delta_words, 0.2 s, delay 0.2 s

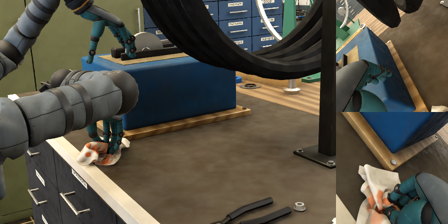R -185 404 1150, 2 100 1, 64 -2 77, 0, tips 17 49 121, 24 58 126, 5 53 124, -12 49 122, -28 51 110. L -154 182 1223, 0 100 0, -88 0 -47, 96, tips 15 12 123, 21 -106 124, 4 -106 125, -13 -107 122, -28 -104 102. Camera 420, -1 27 96, 100 5 0

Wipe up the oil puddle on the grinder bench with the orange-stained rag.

R left 1 down 3 away 8 tipaway 0t504528482i495476489m500490495l500500500 L right 1 tipaway 0
